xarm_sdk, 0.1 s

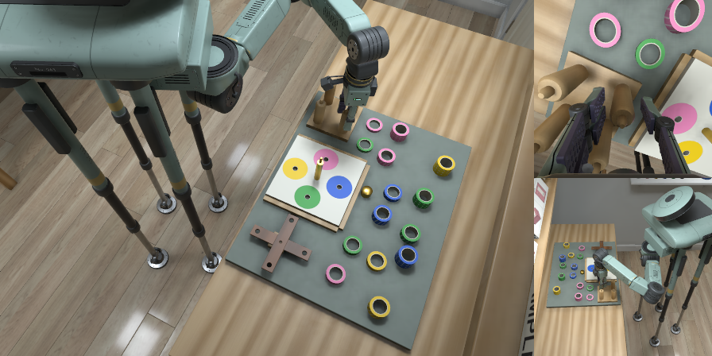R 571 -21 953, 0 0 -100, 0 -100 0, 46. Base. Camera 379 -686 1819, -2 48 -88, 100 3 0
arm.set_servo_cartesian([571.3, -21.4, 953.0, 179.8, 0.2, 0.0])
arm.set_gripper_position(323)
base.move(0.0, 0.0, 0.0)

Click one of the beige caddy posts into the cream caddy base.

arm.set_servo_cartesian([571.3, -21.4, 944.0, 179.8, 0.2, 0.0])
base.move(-0.1, 0.1, 0.0)
